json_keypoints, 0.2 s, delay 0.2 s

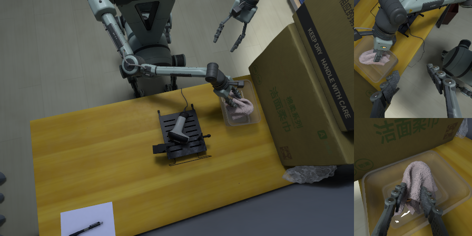R 648 309 80, 35 61 -71, 75 -64 -18, 38. L 433 266 237, 30 -30 -91, -71 -70 0, 70. Camera 854 -126 886, -22 16 -96, 26 96 10
{"right": {"points": [606.0, 235.8, 164.8, 626.9, 327.4, 84.8, 670.0, 290.4, 74.4]}, "left": {"points": [397.3, 302.3, 346.3, 400.8, 234.7, 237.4, 464.9, 298.2, 237.4]}}

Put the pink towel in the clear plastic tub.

{"right": {"points": [606.1, 235.1, 164.3, 617.8, 334.8, 86.9, 679.0, 282.4, 72.0]}}
